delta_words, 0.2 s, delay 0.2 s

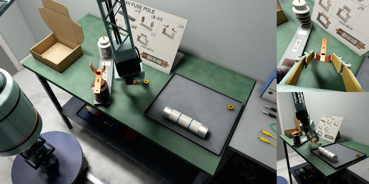R -66 865 755, -3 84 54, 100 0 5, 84. Base. Camera 918, -2 80 60, 100 3 0

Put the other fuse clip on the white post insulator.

R right 2 near 2 tipaway 0 close 29 B500500500
